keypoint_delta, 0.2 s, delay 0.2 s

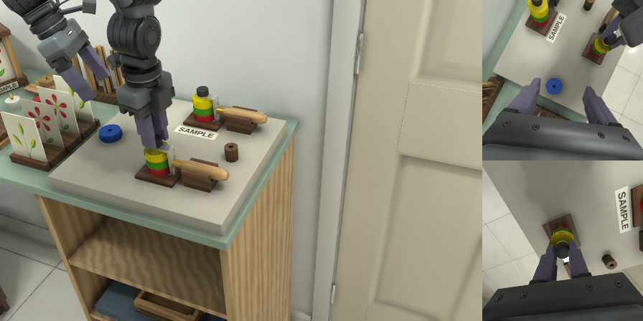R -190 534 758, 0 100 0, 56 0 83, 24. L -319 477 873, 42 91 -5, -11 0 -99, 76. Base. Camera 1514, -3 62 78, 100 5 0

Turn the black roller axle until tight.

R500501500506500529494500471
